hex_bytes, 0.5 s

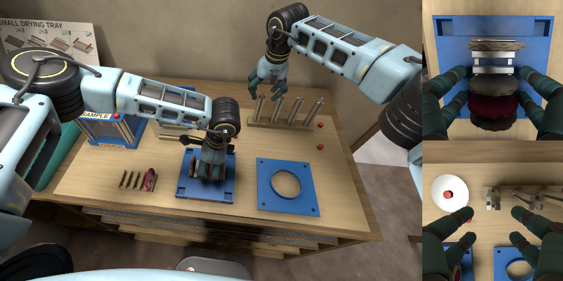R 172 411 488, 2 99 14, 99 0 -12, 43, tips 19 -30 131, 19 30 131, -19 30 131, -19 -30 131. L -9 517 280, -17 99 2, 12 0 99, 62, tips 19 39 131, 19 -39 131, -19 -39 131, -19 39 131. Base. Head 7 54. Camera 1463, 0 81 59, 100 0 0

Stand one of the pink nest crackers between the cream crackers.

8008048018008008009B78008008008008008008008008008008008007F280782C800800800721800800800800800800800800800800800800800800800800800
